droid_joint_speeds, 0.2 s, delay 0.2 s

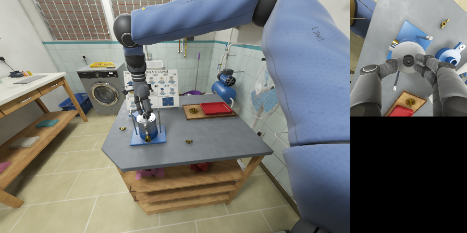R joints 125 18 -106 108 -75 30 156, 670 32 163, 0 0 -100, 92 39 0, 28, tips 0 -26 176, 15 24 178, -15 24 178. Torso joints 495. Base. Head -12 36. Camera 142 -21 506, 79 -16 -58, -20 -98 0

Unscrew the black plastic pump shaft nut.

[0.00, 0.00, 0.00, 0.00, 0.00, 0.00, 0.00, 0.87, 0.000, -0.020, 0.001, 0.000, -0.022, 0.000, 0.000, -0.022, 0.000, 0.000, 0.000, 0.000, 0.00, 0.00, 0.00]
